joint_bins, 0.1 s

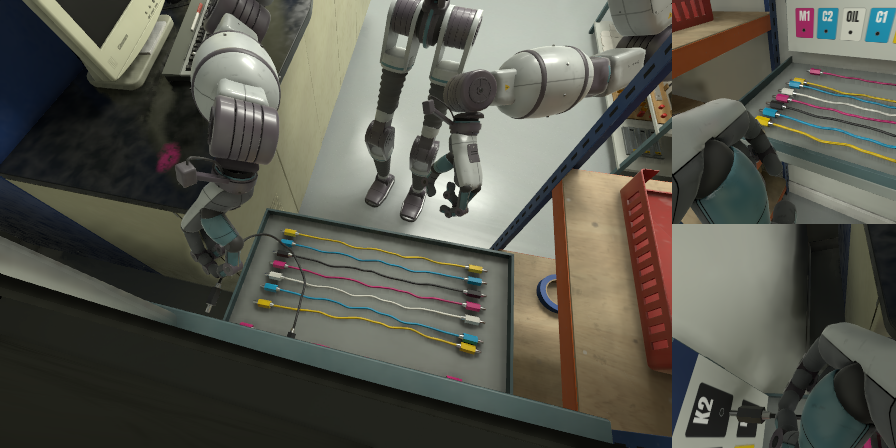R joints 65 15 -52 78 20 -88 144, 895 -22 1013, 56 45 -69, 14 -88 -46, 0, tips 26 48 134, 28 65 136, 9 56 79. L joints 7 45 -35 130 -9 -83 115, 494 239 844, 38 -25 -89, -57 -82 -1, 17, tips 24 -32 133, 25 -84 135, 9 -55 93. Torso joints 554. Base. Camera 947 270 1539, -38 -28 -88, -48 88 -7

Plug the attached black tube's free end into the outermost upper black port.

129 127 128 126 128 129 127 0 128 128 128 128 128 128 128 128 128 128 128 128 128 128 128 128 37 128 128 128 128 128 128 128 128 128 128 128 128 128
